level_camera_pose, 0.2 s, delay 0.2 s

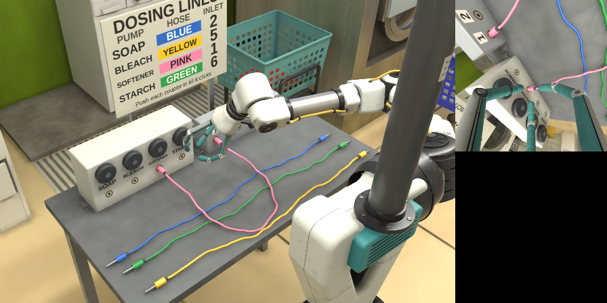R -86 878 1085, -53 81 24, -28 10 -96, 36, tips 0 -25 200, 21 12 200, -21 12 200. Base. Camera 1024, 0 63 78, 100 0 0
R479720521447581524472510404036t500500500i500500500m500500500 B500500500

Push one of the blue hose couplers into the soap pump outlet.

R460719492441581500512509401036
